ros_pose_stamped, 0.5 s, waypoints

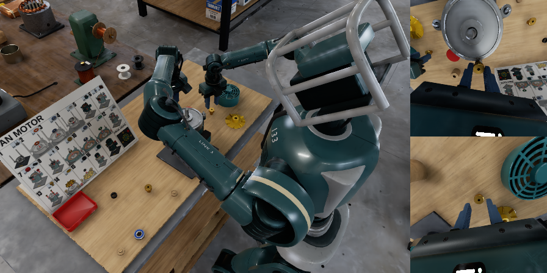R 512 -267 76, 0 0 -100, -34 -94 0, 35. L 531 -30 235, 1 0 -100, 40 92 1, 24. Base. Camera -4 547 979, 36 -54 -76, -81 -58 3
right_pose: {position: {x: 0.5118, y: -0.2671, z: 0.0765}, orientation: {x: 0.985, y: -0.175, z: 0.002, w: 0.001}}
right_gripper: {position: 0.0354}
left_pose: {position: {x: 0.5309, y: -0.0295, z: 0.2348}, orientation: {x: 0.202, y: 0.979, z: 0.002, w: 0.005}}
left_gripper: {position: 0.0244}
base: {forward: 0.0000, left: 0.0000, turn_left: 0.000}

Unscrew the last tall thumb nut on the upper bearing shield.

right_pose: {position: {x: 0.5115, y: -0.2669, z: 0.0767}, orientation: {x: 0.985, y: -0.175, z: 0.002, w: 0.001}}
left_pose: {position: {x: 0.5299, y: -0.0292, z: 0.2359}, orientation: {x: -0.376, y: 0.926, z: -0.002, w: 0.006}}
left_gripper: {position: 0.0000}
base: {forward: -0.0002, left: 0.0001, turn_left: 0.000}
